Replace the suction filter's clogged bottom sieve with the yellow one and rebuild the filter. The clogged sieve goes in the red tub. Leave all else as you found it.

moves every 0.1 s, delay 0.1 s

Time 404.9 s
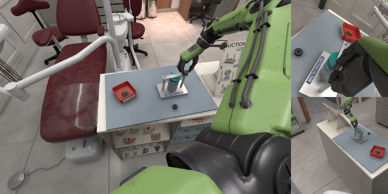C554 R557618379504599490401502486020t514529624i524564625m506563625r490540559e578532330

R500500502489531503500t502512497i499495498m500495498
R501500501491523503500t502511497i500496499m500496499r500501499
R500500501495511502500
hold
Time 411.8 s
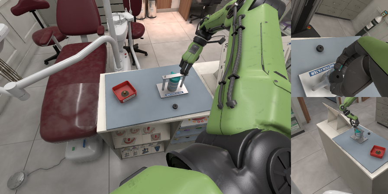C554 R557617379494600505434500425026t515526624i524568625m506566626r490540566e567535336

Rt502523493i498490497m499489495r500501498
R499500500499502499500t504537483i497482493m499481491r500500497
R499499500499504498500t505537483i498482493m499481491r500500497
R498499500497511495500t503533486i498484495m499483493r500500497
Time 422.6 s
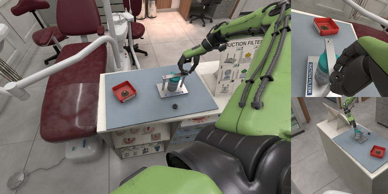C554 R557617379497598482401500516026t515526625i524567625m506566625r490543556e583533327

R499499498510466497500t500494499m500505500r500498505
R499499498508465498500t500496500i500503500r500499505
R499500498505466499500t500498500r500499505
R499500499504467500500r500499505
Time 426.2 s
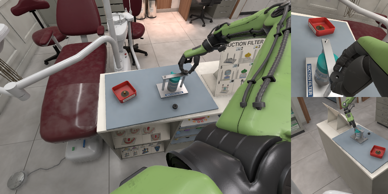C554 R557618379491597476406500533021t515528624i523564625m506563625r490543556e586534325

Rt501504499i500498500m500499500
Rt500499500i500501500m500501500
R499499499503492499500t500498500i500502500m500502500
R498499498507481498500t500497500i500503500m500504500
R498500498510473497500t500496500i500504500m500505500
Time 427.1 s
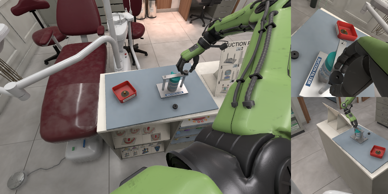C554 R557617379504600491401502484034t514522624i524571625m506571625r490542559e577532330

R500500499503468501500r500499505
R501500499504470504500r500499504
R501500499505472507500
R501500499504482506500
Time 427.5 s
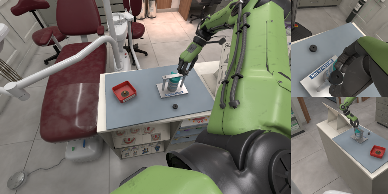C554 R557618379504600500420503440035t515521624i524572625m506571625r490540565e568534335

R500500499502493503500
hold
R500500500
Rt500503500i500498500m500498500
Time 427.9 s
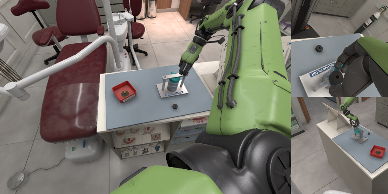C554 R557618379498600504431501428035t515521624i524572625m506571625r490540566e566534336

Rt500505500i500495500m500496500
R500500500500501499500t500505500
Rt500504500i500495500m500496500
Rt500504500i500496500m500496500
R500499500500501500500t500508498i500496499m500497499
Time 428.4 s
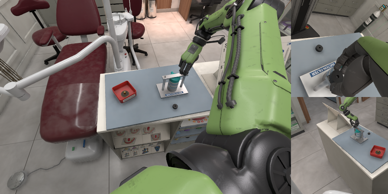C554 R557618379498600503430501428025t515527624i524567626m506567625r490540566e566535336

R500499500499502499500t502522492i498489496m500491496r500500497
R500500500499502499500t503532486i498484494m499486493
R499499500499502499500t504530487m499486494r500500497
R498499500498509497500t504531487i498482494m499485494r500500497
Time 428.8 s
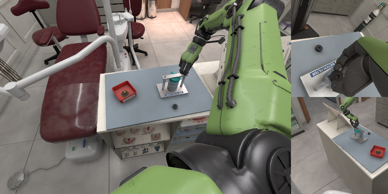C554 R557618378499600502429501430019t515531623i524565625m506565624r490540563e566534336

R497499500497519494500t505533485i497482494m500483493
R498499500496526495500t504530487i497484494m500486494r500500497
R499499500497529497500t504527490i497487496m500489496r500501497
R500499500496531499500t504521493i497490497m500492497
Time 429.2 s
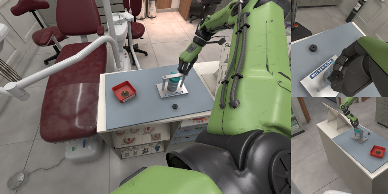C554 R557618379506600497411504454018t514530624i525563625m506564624r490540560e571532333

R500499501495532501500t503516495i497493498m500494498r500501497
R500499501494533502500t503511497i498494498m501496499
R500500501491534502500t503507498i499496499m501498500r500501498
R500500502490531502500t503505499i499496499m501500500
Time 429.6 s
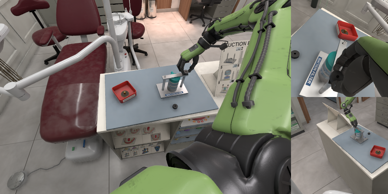C554 R557618379501599486400501502020t514530624i524565625m506564624r490542557e581532328

R500500501490526503500t503507499m500499500r500501500
R500500500494516502500t504511497i499495498m500497499
R500500500498506501500t505515496i499493498m500495498r500501500
Rt506516495
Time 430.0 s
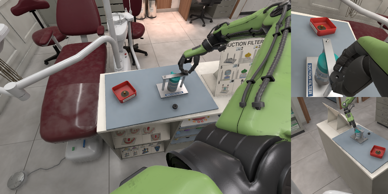C554 R557618379491597476406500533020t513529624i524564625m506564625r490543556e585534325

R499500499500500500500t506517495i498491498m499494498
Rt506515496i499493498m499495498
Rt502506499i499497499m500498499
R498499499501499500500t500499500i500501500m501501500
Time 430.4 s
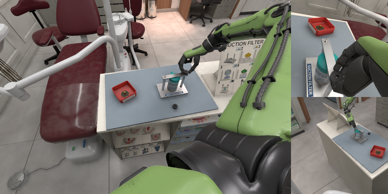C554 R557618379491597476406500534019t513530624i524564625m506563624r490543556e586534325

R498499499504491499500t500498500i500502500m501502500
R498499498508480497500t501497500i500503500m500504500
R498499497510471497500t501497500i500504500m500505500
R498500498511466497500t501495500i500505500m500505501r500498504
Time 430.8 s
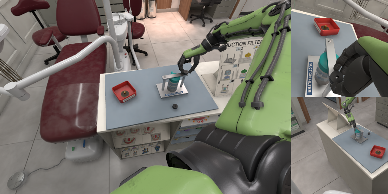C554 R556618379497598482401500514025t513526624i524567625m507567624r490543556e582532327

R499500498509465498500t501496500m500504501r500499505
R499499499506466498500t501497500r500499505
R500499499504467499500i500501500r500499505
R500500499503467501500i500501500r500499504
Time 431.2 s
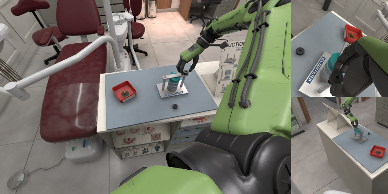C554 R557617379505600495405503469034t514522624i524571625m507571625r490542561e574532332

R501500499505468506500t501500500r500499504
R502500499507471510500
R502501499505481508500
R500500499502492503500
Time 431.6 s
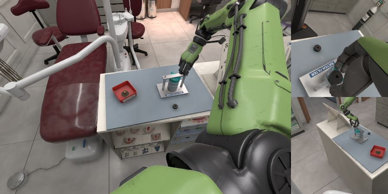C554 R557618379496600505432501426035t515522624i524572625m507571625r490541566e567535336

hold
hold
R500500500500501500500t500502500i500498500m500498500
Rt500504500i500495500m500495500
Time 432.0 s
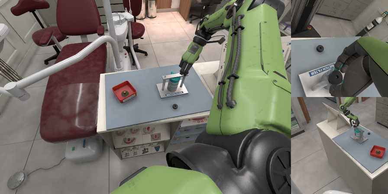C554 R557618379494600505435500424035t515522624i524572625m507571625r490541566e567535336

R500500500500501500500
Rt500504500i500495500m500495500
R500500500500501499500t500503500i500496500
R500500500499502499500t500503500
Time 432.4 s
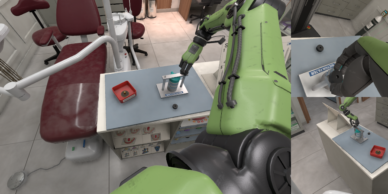C554 R557618379494600505434500425026t515526624i524567625m507566625r490541566e567535336

Rt500506499i499496499m499496499
R500500500499503498500t502523492i498488496m499488495r500500498
R499500501497511494500t504537483i497481493m499481491r500500497
R498499501495521491500t504534485
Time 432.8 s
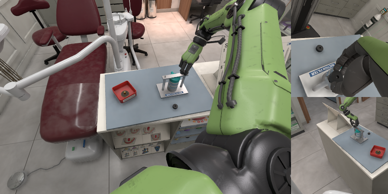C554 R557618379498600504430501428019t515530624i523564625m506564625r490541565e566534336

R498499500495528493500t504531487m499483493r500500497
R499499500496532496500t505527489i498485495m499484494r500500497
R500499501497533499500t505523492i498489496m500488495
R500500502496534501500t506516495i499492498m500491497r500500497
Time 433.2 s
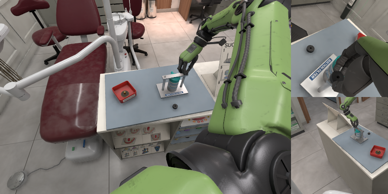C554 R557618378506600496409504458018t512530623i524563625m505564625r490541561e571532334

R500500502493535502500t506511497i498495499m500493498
R501500502490536502500t506508498i499496499m500495498r500501497
R501500502489532503500t507505499i498496499m500496499
R500500501490526503500t507503500i499497499m500497499
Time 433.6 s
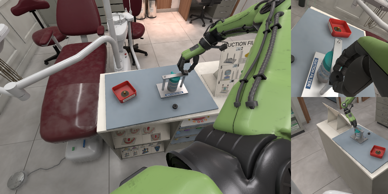C554 R557618379499599484400501509019t511530623i524564626m506564625r490541558e581532327

R500500499494515502500t507503500m500498499r500501500
R500500498498505501500t508506499i499496499m500498499
Rt509507499m500497499
Rt510509498i499495498m499496498r500501499
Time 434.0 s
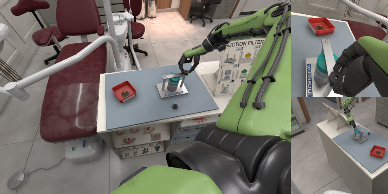C554 R557617379491597476406500534020t511529624i524564625m506564625r490542557e586534325

Rt508507499i499496499m500497499
Rt502502500i500499500m500499500r500499500
Rt500499500i500501500m500501500r500499501
Rt500497500i500502500m500503500
Rt501496500i500503500m500504500
Rt501495500i500505500m500505500
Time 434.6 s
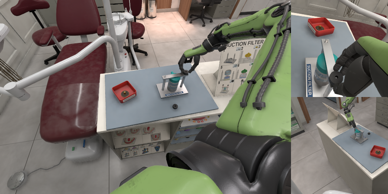C554 R557617379491597476406500534024t510527624i524566625m506565625r490542557e586534325

Rt503494500i500506500m500506500r500499504
Rt503497501r500499505
Rt504498501r500499506
Rr500499505
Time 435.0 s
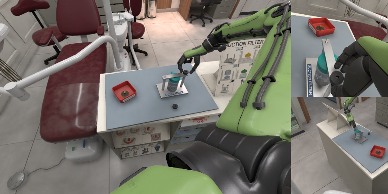C554 R557618379491597476406500533035t512521624i524571626m506571625r490541561e586534325

hold
hold
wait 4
R499498500
R499493500e500493500
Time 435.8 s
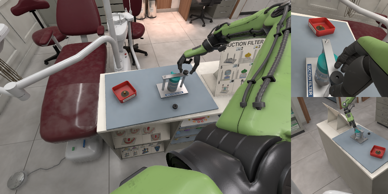C554 R557618379491597476406500533036t515521625i524572626m506572625r490540566e586534325

R500485500e500485500
R500479499e500480500
R500475498e500478500
R500473499e500477500
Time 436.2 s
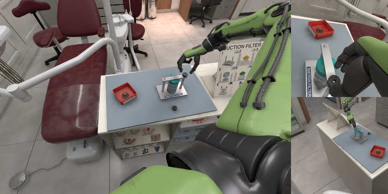C554 R557617379491597476406500533036t515521625i524572626m506572625r490540566e586534325

R500475499e500478500
R500477499e500478500
R500478499e500478500
R500477499e500478500
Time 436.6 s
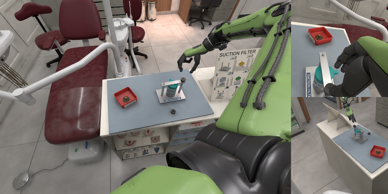C554 R557616379491596475406499533036t515521625i524572626m506572625r490540566e586533325

R499477499e500478500
R499478499e500478500
R500481499e500479500
R500487499e501484500
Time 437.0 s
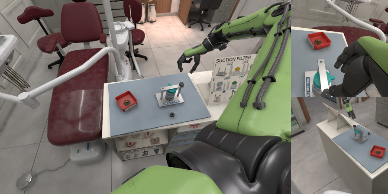C554 R556617379491597476406499533036t515521625i524572626m506572625r490540566e586532325

hold
R500499500
hold
hold
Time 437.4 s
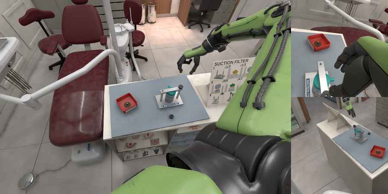C554 R557618379491597476406500533036t515521625i524572626m506572625r490540566e586534325

hold
R497512495502501500500
R495527490503502500500
R494536485504503500500
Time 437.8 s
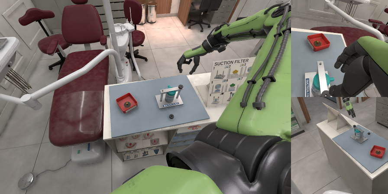C554 R556620378491597477406499534036t515521625i524572626m506572625r490540566e587534325

R493539481505504500500
R491539478506504499500
R490537476506503499500
R489533474506503498500
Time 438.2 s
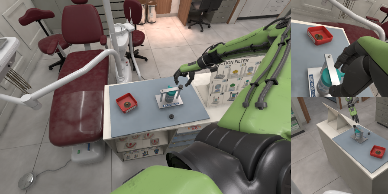C554 R553636370491598484408497539036t515521625i524572626m506572625r490540566e592540321

R488530473506504498500
R488527472506504498500
R489524470505504497500
R489520469504504497500
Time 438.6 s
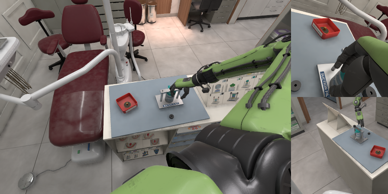C554 R548650359493600493410496543036t515521625i524572626m506572625r490540566e598547316

R489516469504503496500
R490512472504503496500
R492507477503503497500
R495503487
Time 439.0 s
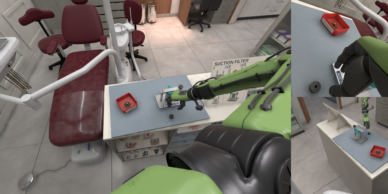C554 R544658346498600500412499548036t515521625i524572626m506572625r490540566e602552311

hold
R500500500500500500500
hold
R500500500
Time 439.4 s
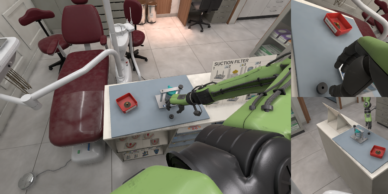C554 R543659343500600501413499549036t515521625i524572626m506572625r490540566e604554309

R500505500e500506500
R499513500e500514500
R499521501e501520499
R499525501e501523498
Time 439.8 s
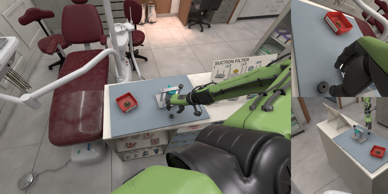C554 R543659343500600501413499549036t515521625i524572626m506572625r490540566e604554310

R499526501e502524498
R499524500e501523499
R498519501e499519502
R498511501e499511502
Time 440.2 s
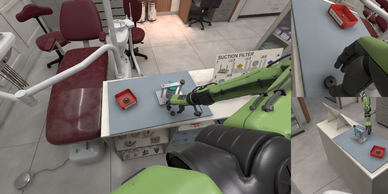C554 R543659343500600502413499549036t515521625i524572626m506572625r490540566e604555309

hold
hold
hold
hold
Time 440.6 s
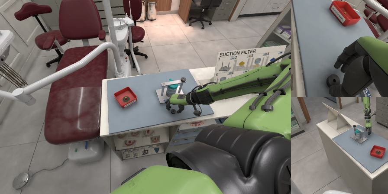C554 R542659343500600501413499549036t515521625i524572626m506572625r490540566e603553310

R501501500
R502501500
hold
R501500500
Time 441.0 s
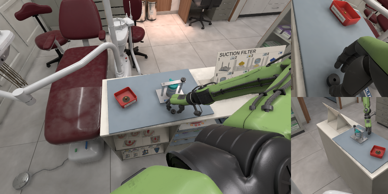C554 R543659343500600501413499549036t515521625i524572626m506572625r490540566e604554309

hold
hold
hold
R500504500e501505499
R500510500e501511499
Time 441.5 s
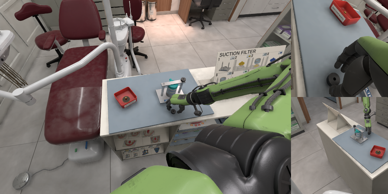C554 R543659343500600501413499549036t515521625i524572626m506572625r490540566e604554309

R499512500e500513500
R499508500e500508500
hold
hold
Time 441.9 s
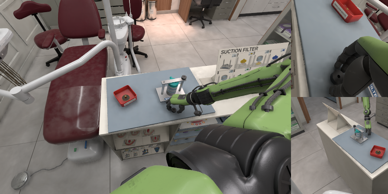C554 R543659343500600501413499549036t515521625i524572626m506572625r490540566e604554309

hold
hold
Rt500502500i500498500
Rt500506500i500494500m500495500
Rt500506500
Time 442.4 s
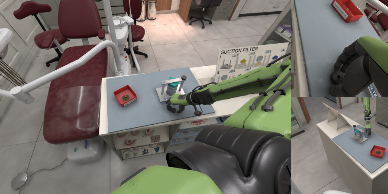C554 R543659343500600501413499549035t515522625i524571626m506572625r490540566e604554309

Rt500506500i500494500
Rt500504500m500495500
Rt501507498i499496499m500497499
Rt502521493i498489497m500491497r500501498
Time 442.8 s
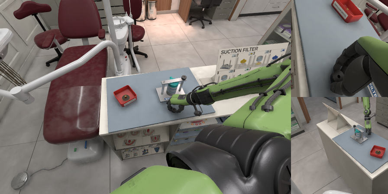C554 R543659343500600501413499549022t515528625i524565626m506566625r490540566e604554309

Rt504533486i497483494m499486494r500500497
Rt503528489i498484495m499487495
Rt503526490r500500497
Rt502523492i498485495m500489496r500500497
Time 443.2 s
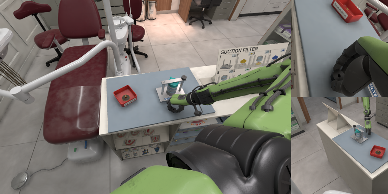C554 R543659343500600501413499549018t515531624i524564626m505564625r490540562e604554309

Rt502520493i498488496m500491496
Rt501516495i498490497m501493497r500500497
Rt500508498i499494498m501497499
R500497500t500505499i499496499m501498500r500501497
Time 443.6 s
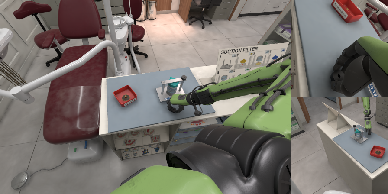C554 R543659343500600501413499549019t515530624i524564626m506565625r490540559e604554309

R500490500m500498500e500491500
R500482500r500501499e500483500
R500476500r500501500e500478500
R500475499e500477501
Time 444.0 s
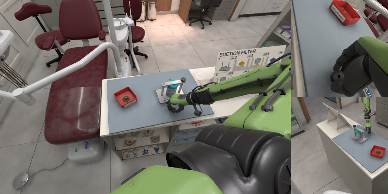C554 R543659343500600501413499549021t514529624i524565626m506565625r490542557e604555309

R501478499e501479499
R501484499e501485498
Rt501508498i499495498m500497498r500501499
hold
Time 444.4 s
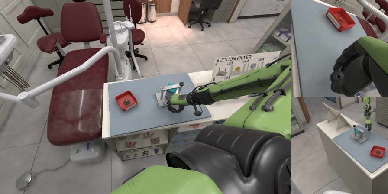C554 R543659343500600501413499549021t514529624i524565626m506565625r490542557e604554309

hold
Rt501513497i499493499m500495499
Rt502519494i499490497m500492497
R499498502500499500500t502521493i498488497m500491497
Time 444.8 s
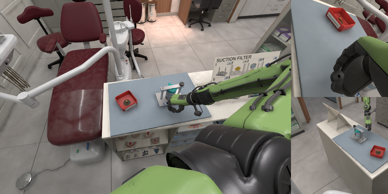C554 R543659343500600501413499549020t514530624i524564625m506565625r490543556e604554309

R495491512500497500500t502519494
R491483523501495501500t502517495i498489497m500492497
R488477530501493500500t502516496i499490497m500493498
R487473532500491500500t502514496i499491498m500494498
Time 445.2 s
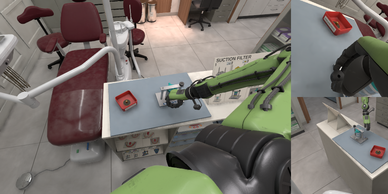C554 R540653352499600502410498543020t514530624i524564626m507565625r490543556e598547316

R485469531500491500500t502512497i499493498m499495499
R484467530500492499500t502509498i499494499m499496499
R483466528500492498500t501507498i499495498m500497499
R483466525500492498500t501505499i499496499m500498499
